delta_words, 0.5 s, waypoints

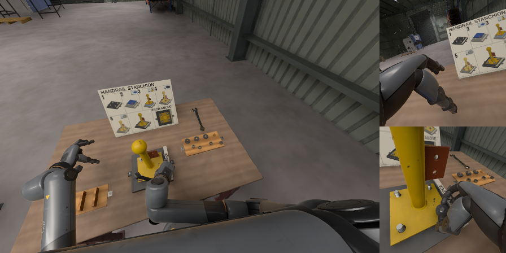R -147 634 237, -39 91 17, 48 4 88, 14, tips 17 25 108, 26 65 110, 6 45 64, -14 42 56. L -474 554 302, 17 84 51, 49 38 -79, 91, tips 17 8 123, 28 -99 126, 6 -101 124, -13 -40 67. Base. Camera 1524, 0 77 64, 100 0 0

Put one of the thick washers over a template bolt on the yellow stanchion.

R down 4 close 14t500502499i500495497m500500500r500499501 L right 0 open 1t500500500i500498500m500500500r500500500 B500500500
